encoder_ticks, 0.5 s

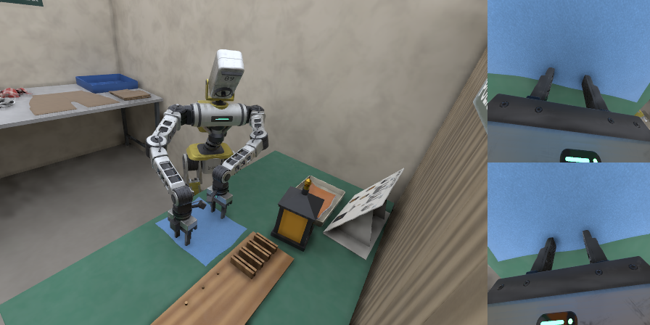R joints 82 28 -94 45 -90 79 -105, 595 -284 838, 0 0 -100, 85 53 0, 48. L joints 86 -16 -107 45 -82 76 1, 487 -108 838, 0 0 -100, -85 -52 0, 49. Torso joints 384. Base. Camera 1272 -392 1596, -78 37 -50, 36 92 13
2980,2369,980,2555,1030,2952,851,48,3025,1871,833,2558,1119,2915,2062,49,384,0,0,2048

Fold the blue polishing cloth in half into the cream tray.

2975,2367,980,2550,1030,2948,848,43,3020,1870,831,2553,1118,2911,2064,43,383,0,0,2048
